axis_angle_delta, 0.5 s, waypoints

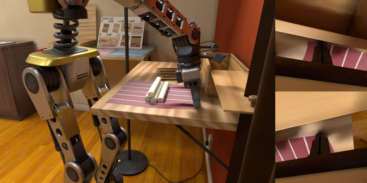R 507 20 15, 24 6 -97, 28 -96 1, 2. L 464 182 15, 23 7 -97, 28 -96 0, 2. Base. Camera 645 -569 271, -48 80 -35, 86 51 -1

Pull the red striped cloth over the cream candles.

right position: -0.3 0.0 1.5; rotation: 0.38 -0.57 0.72 0.7; gripper: 0.6
left position: -0.3 -0.1 1.5; rotation: 0.67 -0.61 -0.42 0.1; gripper: 0.0
base: 0.0 0.0 0.0
